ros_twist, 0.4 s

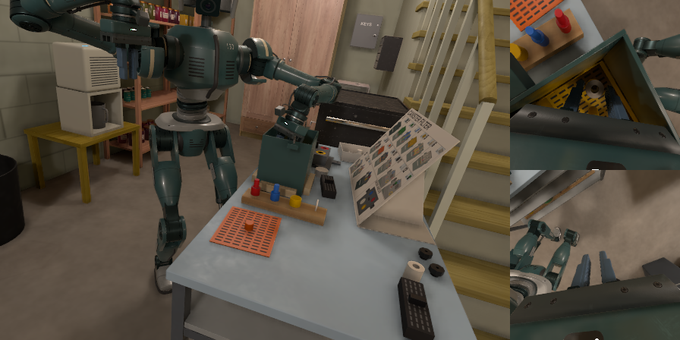R 335 -315 316, 0 0 -100, 49 -87 0, 18. L 444 114 103, -1 -35 -94, -100 2 0, 39. Base. Camera 1189 -431 433, -78 49 -39, 48 87 13

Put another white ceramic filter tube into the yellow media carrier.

right_twist: {linear: {x: 0.000, y: 0.000, z: 0.000}, angular: {x: 0.00, y: 0.00, z: 0.00}}
right_gripper: {position: 0.018}
left_twist: {linear: {x: -0.010, y: 0.076, z: 0.187}, angular: {x: 0.10, y: 0.04, z: 0.33}}
left_gripper: {position: 0.044}
cmd_vel: {linear: {x: 0.000, y: 0.000}, angular: {z: 0.000}}
